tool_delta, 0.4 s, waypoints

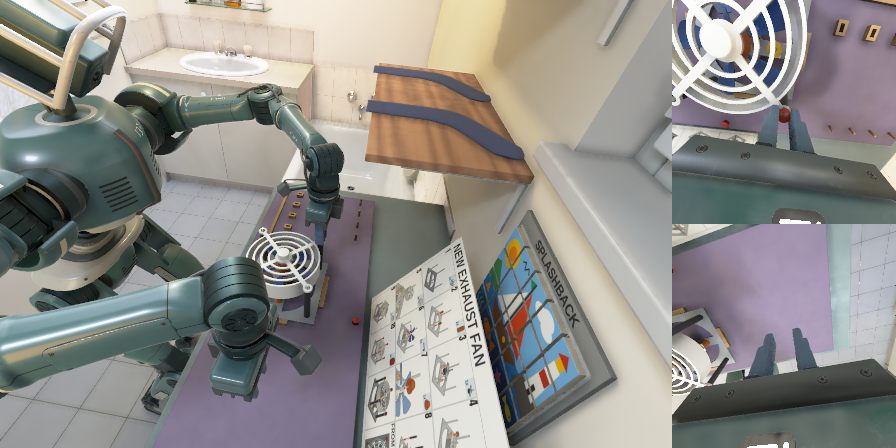R -84 492 202, 0 100 0, -17 0 -99, 25. L 3 537 557, 0 100 -1, 24 1 97, 15. Base. Camera 675, 5 66 75, 100 -7 0

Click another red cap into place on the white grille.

R501500500500500501500 L500500498499500500510 B500500500
